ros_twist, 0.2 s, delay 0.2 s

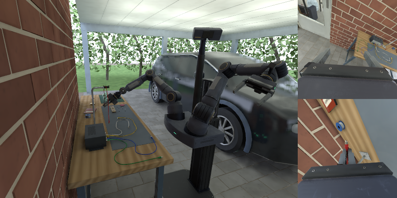R 644 -468 982, 80 2 -60, -55 44 -71, 5. L 49 466 1274, 83 2 -56, 20 -95 26, 110. Base. Camera 729 970 1451, -33 -90 -27, -94 34 2

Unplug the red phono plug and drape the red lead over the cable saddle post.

right_twist: {linear: {x: -0.006, y: 0.185, z: -0.103}, angular: {x: 0.51, y: 0.10, z: -0.39}}
right_gripper: {position: 0.000}
left_twist: {linear: {x: 0.000, y: 0.002, z: -0.001}, angular: {x: 0.00, y: 0.00, z: 0.00}}
left_gripper: {position: 0.110}
cmd_vel: {linear: {x: 0.000, y: 0.000}, angular: {z: 0.00}}
